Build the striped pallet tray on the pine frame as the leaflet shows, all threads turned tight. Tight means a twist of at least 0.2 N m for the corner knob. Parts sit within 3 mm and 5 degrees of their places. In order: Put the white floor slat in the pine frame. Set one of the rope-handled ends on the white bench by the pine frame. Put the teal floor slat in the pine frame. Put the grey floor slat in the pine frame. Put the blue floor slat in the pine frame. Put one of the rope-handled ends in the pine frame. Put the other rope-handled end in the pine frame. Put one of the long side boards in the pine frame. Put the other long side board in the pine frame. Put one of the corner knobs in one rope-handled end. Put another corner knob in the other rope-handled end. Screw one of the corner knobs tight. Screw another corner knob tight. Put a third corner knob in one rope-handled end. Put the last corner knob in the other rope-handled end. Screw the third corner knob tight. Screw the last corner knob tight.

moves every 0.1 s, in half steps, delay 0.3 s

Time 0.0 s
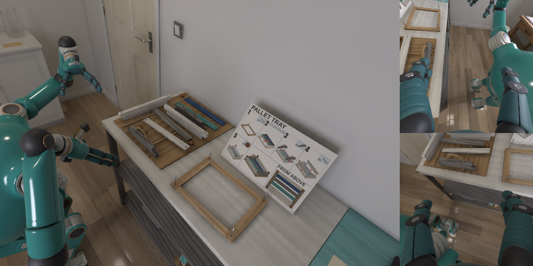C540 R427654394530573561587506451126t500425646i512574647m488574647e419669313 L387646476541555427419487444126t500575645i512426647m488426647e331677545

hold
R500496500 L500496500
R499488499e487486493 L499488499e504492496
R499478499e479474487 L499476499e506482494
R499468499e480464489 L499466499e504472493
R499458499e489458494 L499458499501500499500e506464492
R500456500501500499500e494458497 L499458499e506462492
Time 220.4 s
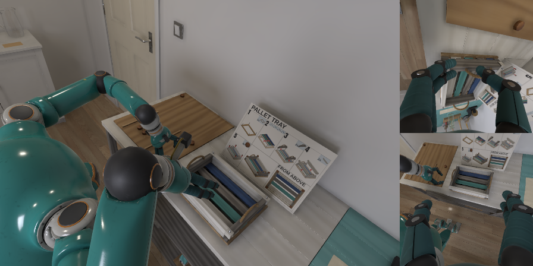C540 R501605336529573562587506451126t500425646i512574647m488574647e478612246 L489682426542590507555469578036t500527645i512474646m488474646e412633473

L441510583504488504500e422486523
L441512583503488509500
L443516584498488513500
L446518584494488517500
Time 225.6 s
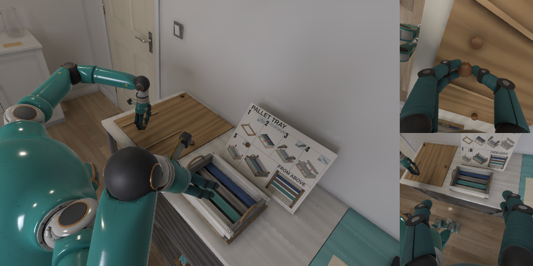C540 R501605336529573561587506451126t500425646i512574647m488574647e478612246 L450696486500600500539500592017t500517645i512483646m488482646e375632485

R527534527477500497500 Lt500485494i500511496
R531544531475498494500e548476537
R534552534473496493500e552480544
R535558538472496494500e562488551 Lm500513496
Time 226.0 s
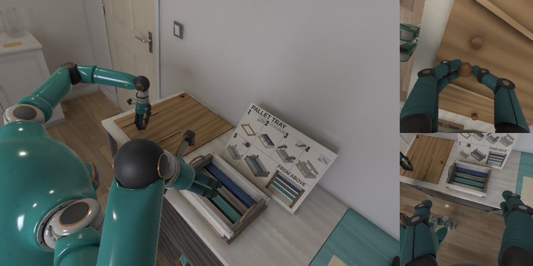C540 R504609339531578555587501451126t500425646i512574647m488574647e482610249 L450696486500600500539500592017t500517645i512484646m488482646e375632485

R536566540472496494500e570502560
R535570538475496494500e570516560
R531574537479494496500
R527576536484494498500e560540553
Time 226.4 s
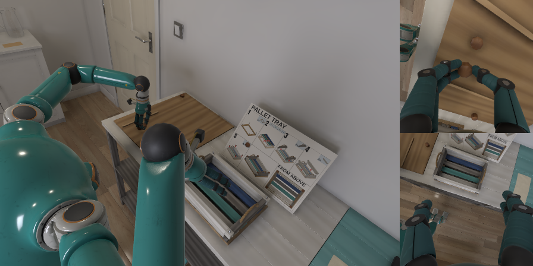C540 R512620346533586538588487454126t500425646i512574647m488574647e495606259 L450696486500600500539500592017t500517645i512484646m488482646e375632485

R522574531487496498500e555552547
R518572527492498500500e545556543
R514566523493500501500e538558533
R510558516e528556529
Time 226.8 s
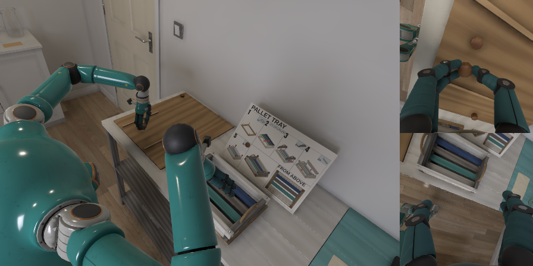C540 R519636354534591525589478461126t500425646i512574647m488574647e510612271 L450696486500600500539500592017t500517645i512484646m488482646e375632485

R507550510497500503500e520548520
R504538507e511538514
R503524506499502501500e510528510
R501512501500502500500e504516507
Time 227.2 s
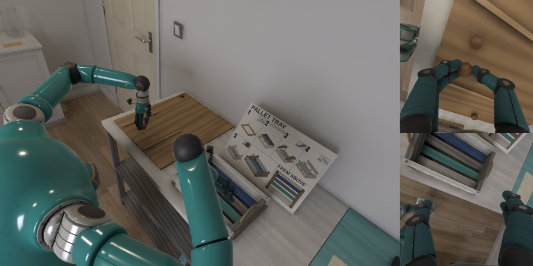C540 R523651359533592520590476463126t500425646i512574647m488574647e519624279 L450696486500600500539500592017t500517645i512484646m488482646e375632485

R500504500e501508501
hold
hold
hold
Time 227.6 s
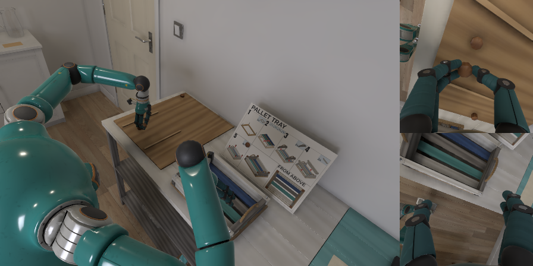C540 R523657360532593519590477463126t500425646i512574647m488574647e521631281 L450696486500600500539500592017t500517645i512484646m488482646e375632485

B503500500
B514500500
B529500500
B542501500
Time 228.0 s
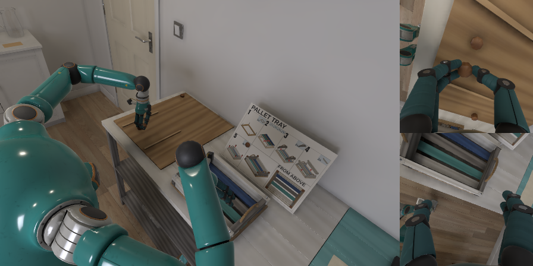C540 R523657360532593519590477463126t500425646i512574647m488574647e521631282 L450696486500600500539500592017t500517645i512484646m488482646e375632485

B548501500
B543501500
B530501500
B513500500
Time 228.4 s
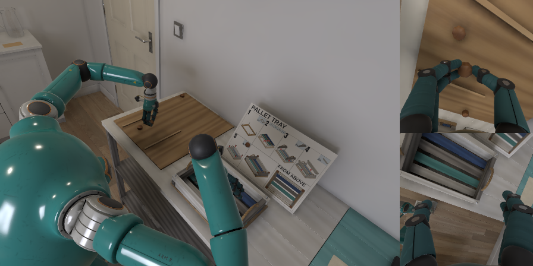C540 R534657369532593519590477463126t500425646i512574647m488574647e529631289 L460696496500600500539500592017t500517645i512484646m488482646e383632493

hold
hold
hold
hold
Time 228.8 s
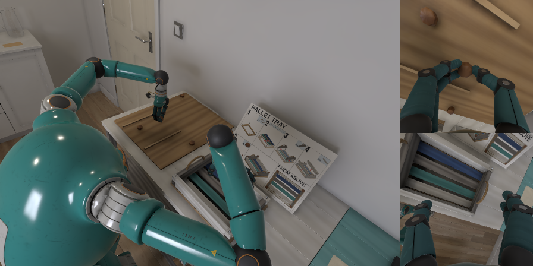C540 R542657378531593519590477463126t500425646i512574647m488574647e539631299 L469696504500600500539500592017t500517645i512484646m488482646e394632503

hold
hold
hold
R493496521499498501500t500507500i500493500m500493500e513500524 L496494499501498499500
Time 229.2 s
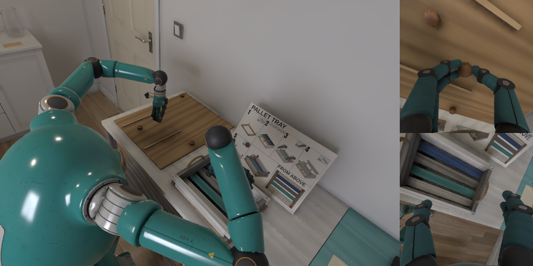C540 R541657377532593519590477463126t500425646i512574647m488574647e539631298 L468696503500600500539500592017t500517645i512484646m488482646e393632502

R487492544500494503500t500512500i500488500m500488500e521498553 L492490497503496497500
R480492559500492503500t500511500i500489500m500489500e523494564 L487486496504496496500
R475500566501492501500t500509499i500490499m500490499e521490567 L483482494504496496500
R475504569504492501500t500507500i500489500m500489500e515486561 L483476494504494496500
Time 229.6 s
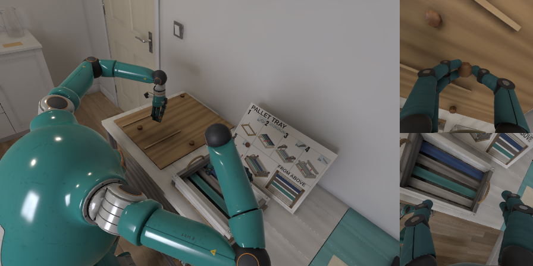C540 R540656380531593519590478464124t500429646i512570647m488570647e540631301 L468695503501600501538499593017t500517645i512484646m488482646e393632502

R477514568506492503500t500506500i500489500m500489500e511488551 L480478494506492497500
R477518568508490503500t500506500i500488500m500488500e509504552 L479476493507492496500
R477520568510490502500t500506500i500489500m500489500e509520555 L477478491506492494500
R478520566508492500500t500507500i500489500m500489500 L479478493506492494500
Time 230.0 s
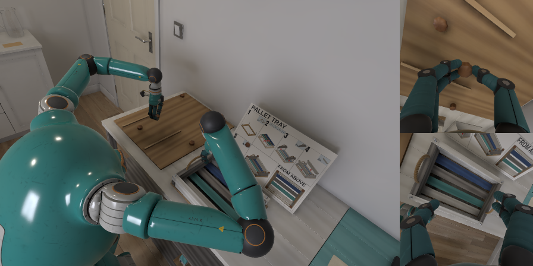C540 R536657394528593522593480469098t500441646i512556647m488556647e544629315 L464691502504600504534495594017t500517645i512484646m488482646e388629502

R477524565506492500500t500508500i500488500m500488500 L477480491504492496500
R477528565504492501500t500509500i500488500m500488500 L477480491504492496500
R478526563504492501500t500509500i500488500m500488500 L479478493506492494500
R478528563504492501500t500509500i500489500m500489500 L476480493506492494500
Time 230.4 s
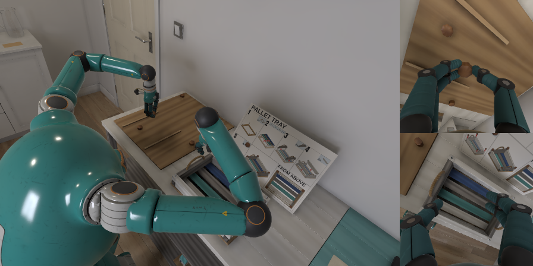C540 R531661409525592529595482474078t500448646i512543647m488543647e547631327 L459686500507599510528489595017t500517645i512484646m488482646e381626501

R478530563504490501500t500509500i500495500m500495500 L476480493504492496500
R477530562504492501500t500511500i500495500m500495500 L477482491504492496500
R477530562504492501500t500512500 L477482491504492496500
R478532563503492500500t500503499i500496499m500496499 L477482491506492494500
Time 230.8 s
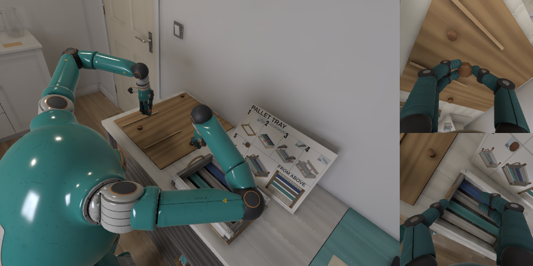C540 R526667424522592533597484480054t500458646i512530647m488530647e547637341 L454681499511598514521484596017t500517645i512484646m488482646e374623500

R480532562503492500500t500510498i500490498m500490498 L477482491506492494500
R480532562499494501500t500503499i500498499m500498499 L477482491503492494500
R480534562494494503500t500511498i500494499m500494499 L477482491503492494500
R478536561490492504500t500500501i500505501m500505501 L476484493504492493500
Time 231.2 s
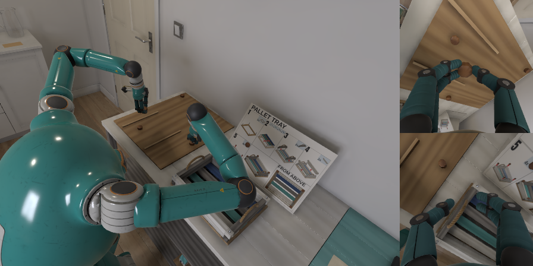C540 R522674438519591536598485485040t500468646i512526646m488526646e545642353 L449677497514597519514479597017t500517645i512484646m488482646e368620498

R480538559486492506500 L476484493506492494500
R481538558482494507500 L477486491504492496500
R483538556479494507500 L477488491503492494500
R483538551479494507500 L479490493503492494500
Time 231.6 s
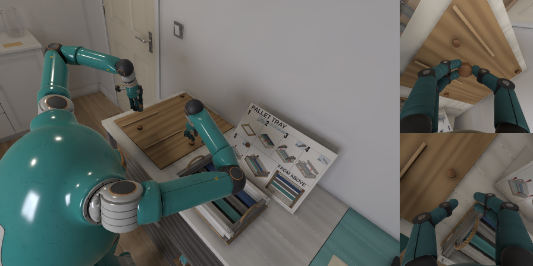C540 R517682452514594531599488492030t500475645i512522646m488522646e540645366 L444673495517596523507475597017t500517645i512484646m488482646e361617496

R484538547477496508500 L482492493503494494500
R488536542477496508500 L486492494503496497500
R490536538480496508500 L487494496503496497500
R491532528486498506500 L489496497501496496500
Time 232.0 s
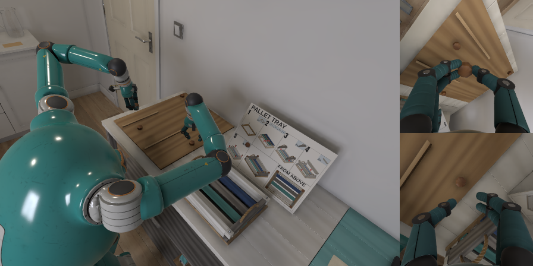C540 R513691464507599516600493497036t500473646i512526647m488526647e530646382 L439671494520594527500472596017t500517645i512484646m488482646e355615493

R494526517489498503500 L492496497
R497514508 L494496497501498499500
R500504503
R501500501500500500500 Lm500514495
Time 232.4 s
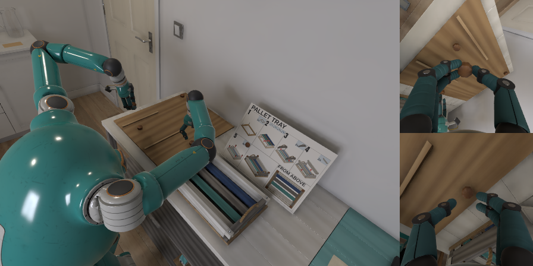C540 R511698471501600502600499500036t500473646i512526647m488526647e518646395 L437669493521593529497471596017t500517645i512484646m488482646e351614490

hold
hold
hold
hold
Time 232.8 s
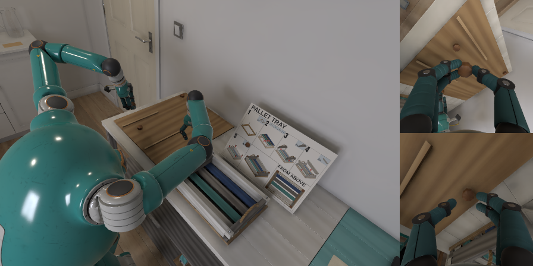C540 R511699472500600500600500501036t500473646i512526647m488526647e515646398 L436669492522593530496470595017t500517645i512484646m488482646e350613490

R503518500
R504534501
R503536503
R501526501
R500514500
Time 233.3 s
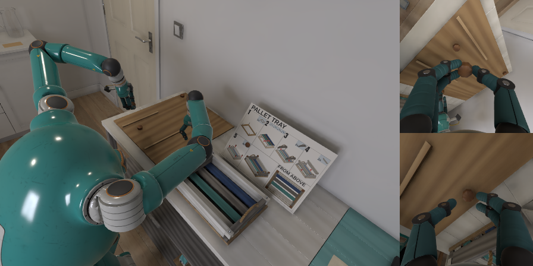C540 R511701472500600500600500501036t500473646i512526647m488526647e515646398 L436669492522593530496470595017t500517645i512484646m488482646e350613490

hold
hold
hold
hold
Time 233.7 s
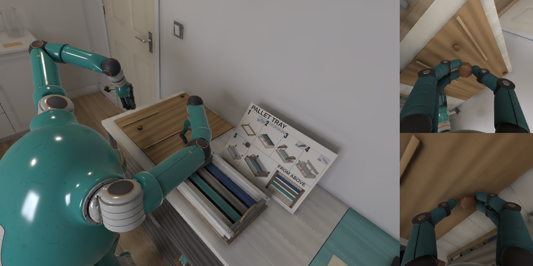C540 R512707472500600500600500501036t500473646i512526647m488526647e514649398 L436669492522593530496470595017t500517645i512484646m488482646e350613490

R500502500t500505500i500495500m500495500
R500504500
Rt500505500i500495500m500495500
Rt500505500i500495500m500495500
Rt500505500i500495500m500495500
Rt500505500i500495500m500495500
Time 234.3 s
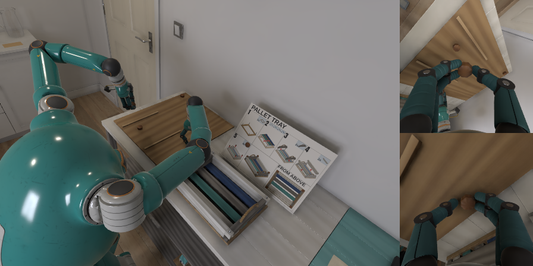C540 R512707472500600500600500501028t500477646i512522647m488522647e514649398 L436669492522593530496470595017t500517645i512484646m488482646e350613490

Rt500505500i500495500m500495500
R500498500t500504499i500498499m500498499
R500492500t500510496i500493497m500493497
R500482500t500516493i500488495m500488495
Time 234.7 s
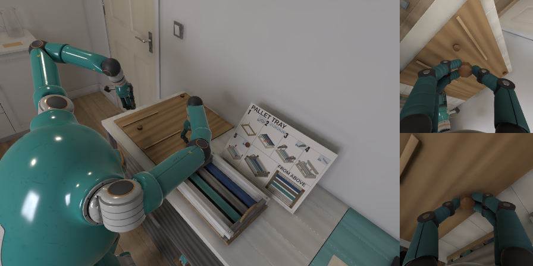C540 R512707472500600500600500501020t500481646i512518647m488518647e514649398 L436669492522593530496470595017t500517645i512484646m488482646e350613490

R500472500t500517492i500487495m500487495
R500468500i500487496
R500470500m500487496
R501476499t500515494
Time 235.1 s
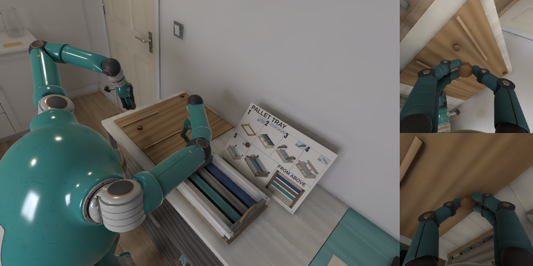C540 R511705472500600500600500501017t500483645i512517646m488517646e514648398 L436669492522593530496470595017t500517645i512484646m488482646e350613490

R500486500i500486495
hold
hold
hold
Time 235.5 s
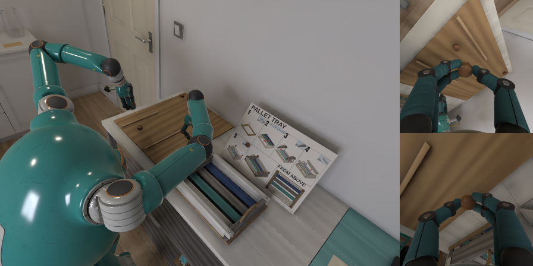C540 R512699472500600500600500501016t500484645i512517646m488517646e515645398 L436669492522593530496470595017t500517645i512484646m488482646e350613490

R510488490507502499500 L514490492
R520474478514502494500 L531482483497500500500
R534464464521504493500 L548478472
R540462455526504492500e576508420 L560476464496500499500
R550460445530504488500 L568480455494502494500e579506529
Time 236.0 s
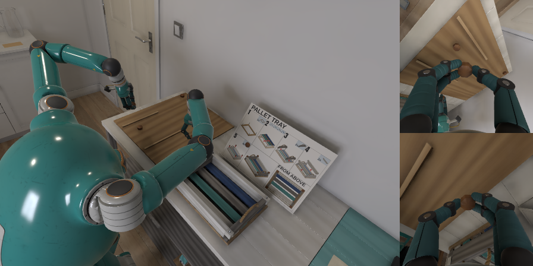C540 R512697471501600502600499500016t500484645i512517646m488516646e517645396 L437668492522593530496470595017t500517645i512484646m488482646e351614490

R554464438530506488500 L573488448492502491500e580500522
R560466433527508488500 L574492444492502489500
R563476430520508486500 L573500443492504489500
R566476430513508487500 L570502440492504489500
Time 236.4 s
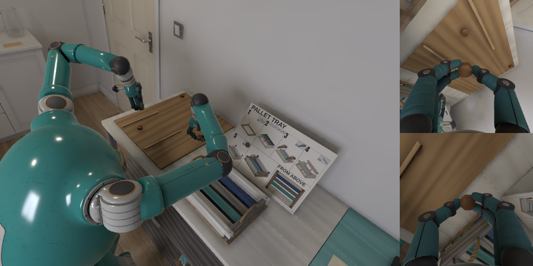C540 R521689462509597521600491497016t500484645i512517646m488517646e533646379 L450664484524594526496474597017t500517645i512484646m488482646e367616497

R566480427506508492500 L567506437493502490500
R567484428501508493500 L564510434492502491500
R569486427497508494500 L560514430490502493500e582510495
R569490427496508496500 L556516428492502494500e581508491
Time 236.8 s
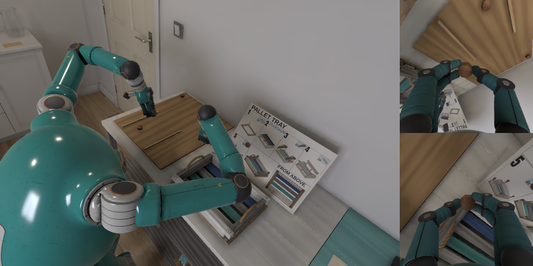C540 R535683446522591535598482488016t500484645i512517646m488517646e544645356 L466663470531593519496481598017t500517645i512484646m488482646e385617500

R571492427494510497500 L552516427492502494500e581512485
R569494427493510499500 L547520423492502497500e581516482
R570494428492510497500 L545522420490502498500e581510474
R570500428490510501500 L540526421490502504500
